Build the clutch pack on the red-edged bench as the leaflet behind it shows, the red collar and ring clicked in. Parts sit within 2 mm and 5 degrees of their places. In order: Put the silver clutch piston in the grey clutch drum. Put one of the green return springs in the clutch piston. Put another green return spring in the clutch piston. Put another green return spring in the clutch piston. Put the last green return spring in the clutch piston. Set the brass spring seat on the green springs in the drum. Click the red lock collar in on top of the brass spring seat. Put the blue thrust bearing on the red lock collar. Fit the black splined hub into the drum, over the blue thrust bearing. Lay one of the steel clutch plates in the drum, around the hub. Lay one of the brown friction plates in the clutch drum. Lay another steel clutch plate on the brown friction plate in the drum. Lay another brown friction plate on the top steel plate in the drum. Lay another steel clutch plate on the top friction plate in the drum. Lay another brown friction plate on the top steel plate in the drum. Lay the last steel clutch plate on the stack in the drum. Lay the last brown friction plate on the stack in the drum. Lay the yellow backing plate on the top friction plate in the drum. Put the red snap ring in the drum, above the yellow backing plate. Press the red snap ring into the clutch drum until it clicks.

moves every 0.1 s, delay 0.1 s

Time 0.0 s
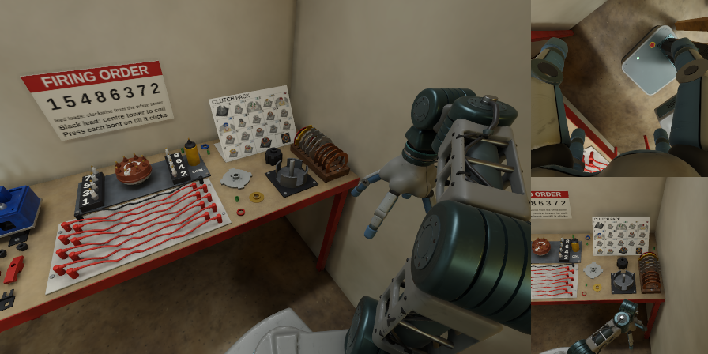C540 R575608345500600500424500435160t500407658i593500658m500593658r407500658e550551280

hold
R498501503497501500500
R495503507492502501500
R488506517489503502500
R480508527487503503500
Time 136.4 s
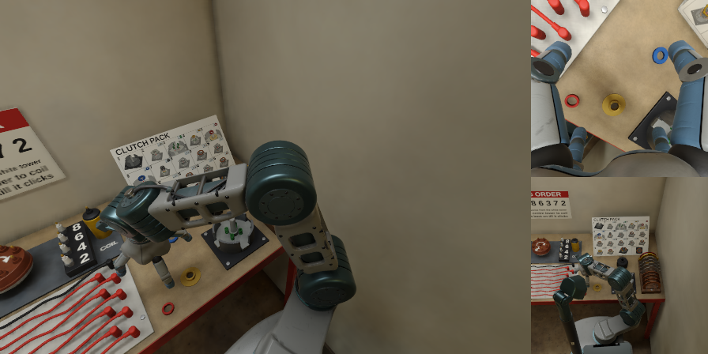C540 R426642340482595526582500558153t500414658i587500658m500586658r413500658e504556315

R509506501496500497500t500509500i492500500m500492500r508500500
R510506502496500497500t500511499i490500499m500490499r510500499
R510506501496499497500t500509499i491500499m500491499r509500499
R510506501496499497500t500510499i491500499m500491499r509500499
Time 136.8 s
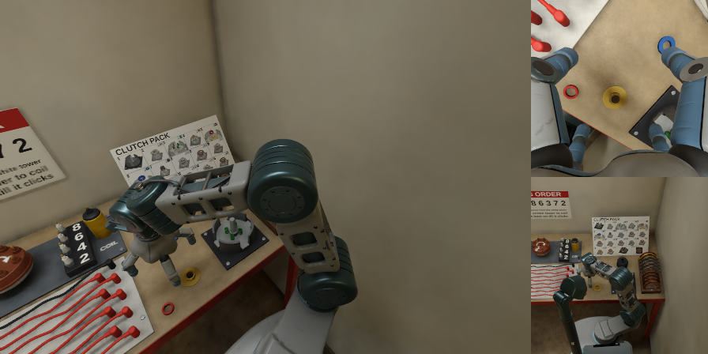C540 R430645341486597520581500558137t500422658i579500658m500579658r421500658e505556316

R509506501496499497500t500512500i489500500m500489500r511500500
R509507502496499497500t500512500i489500500m500489500r511500500
R509507502496500497500t500512500i488500500m500489500r511500500
R509507501496500497500t500512500i489500500m500489500r511500500
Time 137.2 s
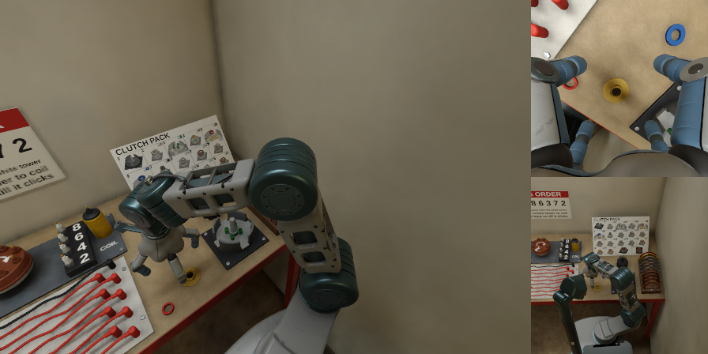C540 R434648341490598514580500559114t500434657i568500658m500567658r432500658e506557317

R508508501496499498500t500512500i489500500m500489500r511500500
R508508501496499498500t500512500i488500500m500488500r511500500
R507508502497499497500t500511500i488500500m500488500r512500500
R507509501497500497500t500509500i488500500m500488500r512500500
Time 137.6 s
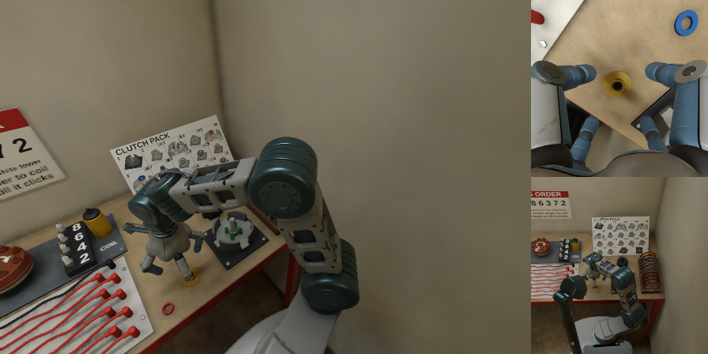C540 R438651341493599509580500560087t500449657i555500658m500555658r444500658e506557318

R505510501496500497500t500506500i488500500m500488500r512500500
R505511501496499497500t500505500i488500500m500488500r513500500
R503511501496499497500t500505500i494500500m500494500r506500500
R501512500496499497500t500505500i495500500m500495500r506500500
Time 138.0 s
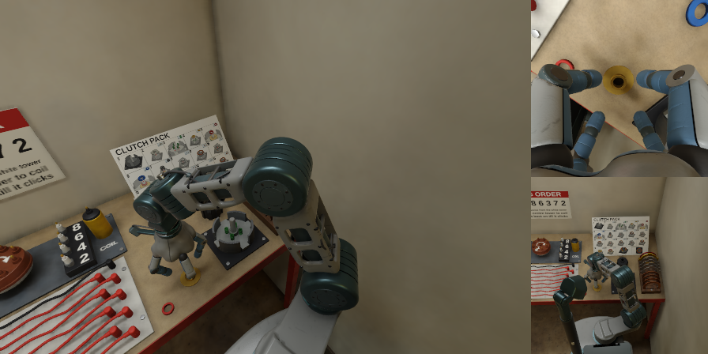C540 R440656341498600503579500561065t500457657i541500658m500541658r458500658e504558320

R500513500t500501500i497500499m500497499r503500499
R500514501499500499500t500502500i495500499m500495499r505500499
R500510500t500502499
R500504500
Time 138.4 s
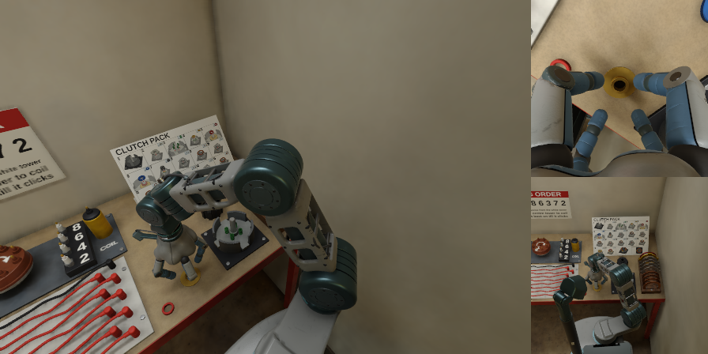C540 R440661342500600500579500561057t500461657i537500657m500537657r463500657e501560322

Rt500501500i501500500m500501500r499500500
hold
R501501500
R501510500
R502520500
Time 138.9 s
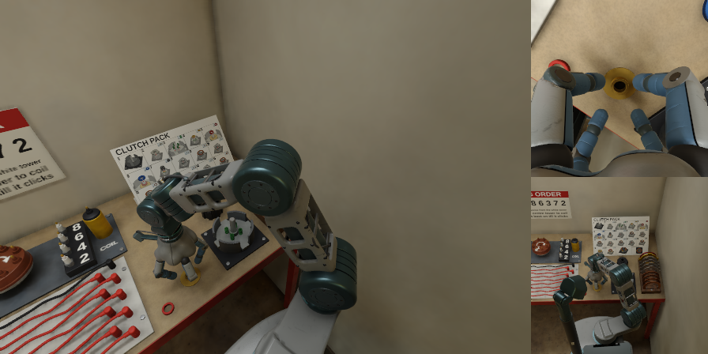C540 R441662341500600500579500561056t500462657i537500657m500537657r463500657e500560323

R501523500
R501520500
R500515500
R500511500
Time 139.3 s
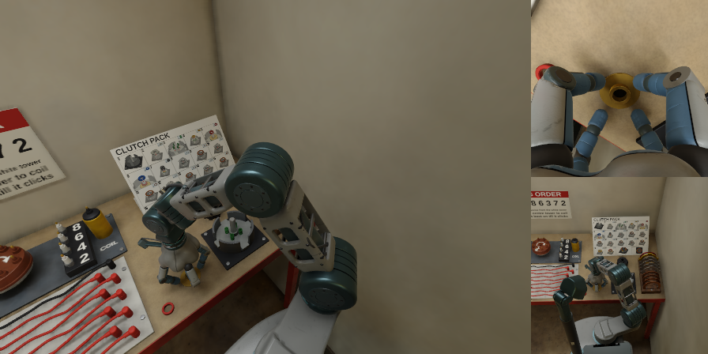C540 R441670341500600500579500561056t500462657i537500657m500537657r463500657e497563324

R500506500
hold
hold
Rt500505500i495500500m500495500r505500500
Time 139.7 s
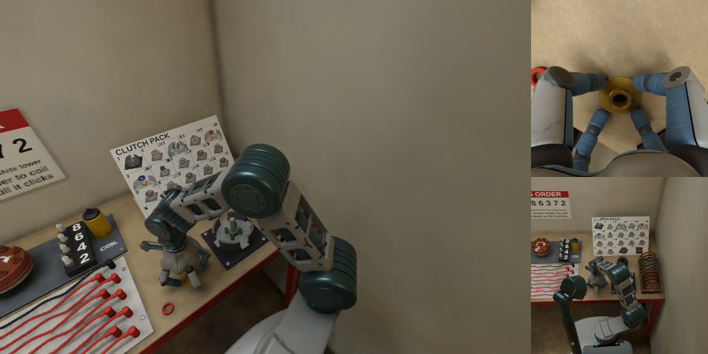C540 R441673342500600500579500561055t500463657i537500657m500537657r463500657e495564324

R500502500500500500500t500511500i489500500m500489500r511500500
hold
Rt500503499i494500498m500494498r506500498
Rt500508497i487500495m500486495r513500495
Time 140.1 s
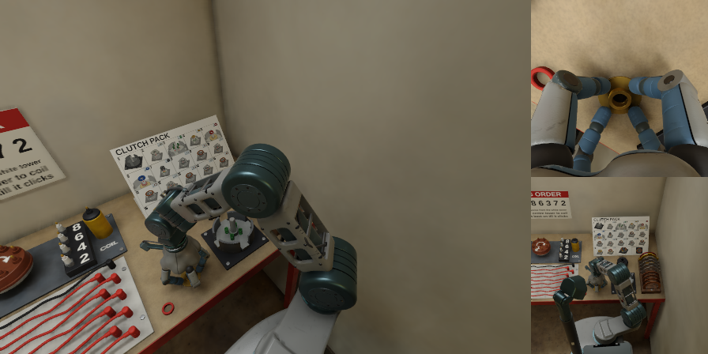C540 R441672342500600500579500561040t500471657i530500657m500530658r470500657e496564324

Rt500511495i481500492m500480492r518500492
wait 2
R501491500
R503479503
R509465510
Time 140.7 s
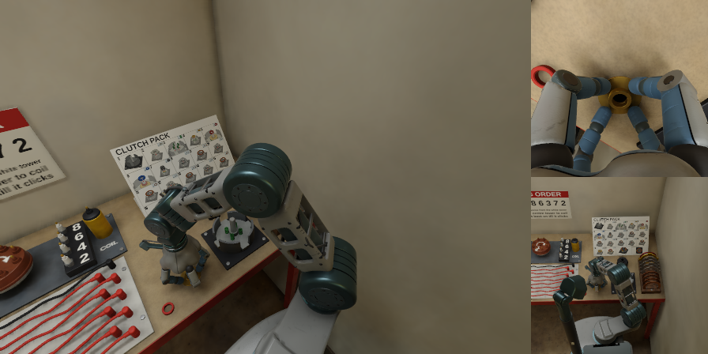C540 R441670342500600500579500561040t500471657i530500657m500530657r470500657e496563324

R515459517
R522460525e529491498
R526464531e528494499
R529467534
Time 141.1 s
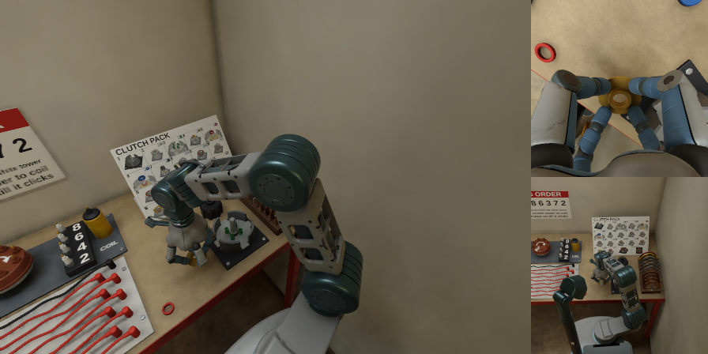C540 R449654350500600500579500561040t500471657i530500657m500530658r470500657e507558323

R530469536
R531472537
R531475536
R530485536
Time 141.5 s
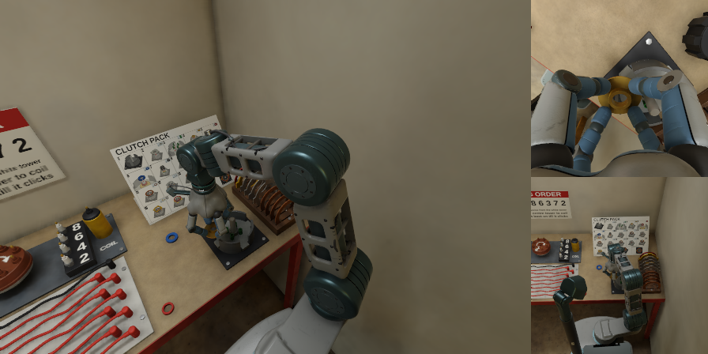C540 R462641365499600500579501561040t500471657i530500657m500530658r470500657e517556323

R528495533
R520508522
R509515511
R503513504
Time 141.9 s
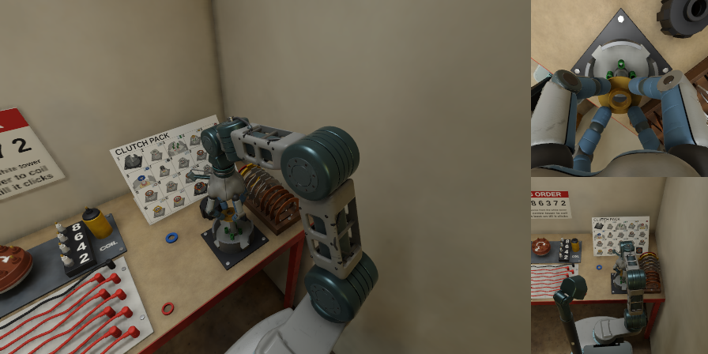C540 R472641376500600500579501561040t500471657i530500657m500530658r470500657e520556326

hold
hold
hold
hold
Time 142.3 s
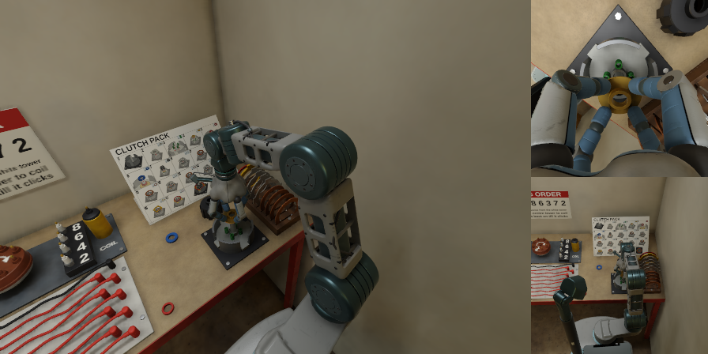C540 R473643377500600500579500561040t500471657i530500657m500530658r470500657e520556327

hold
R499506499
R499512499
R499515499
R500515500
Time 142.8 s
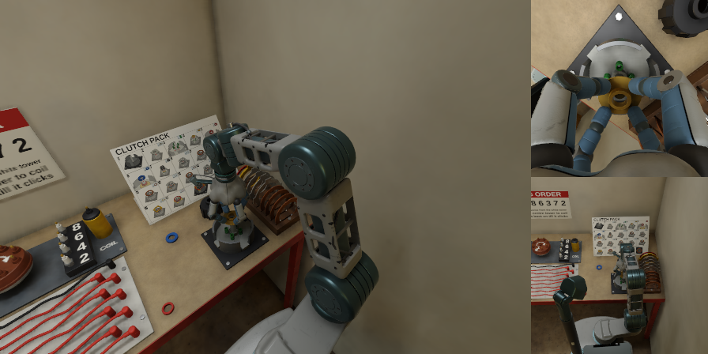C540 R472645377500600500579500561040t500471657i530500657m500530658r470500657e519557327

R500516500
R500516500
R500516500
R500515500
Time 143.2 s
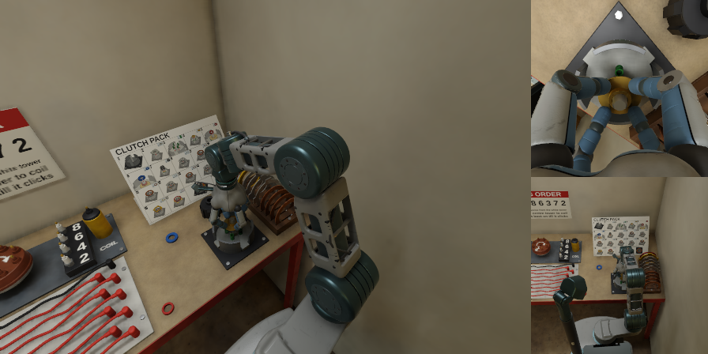C540 R472652377500600500579500561040t500471657i530500657m500530658r470500657e518558329

R500514500e499506503
R500511499
R500506499
hold
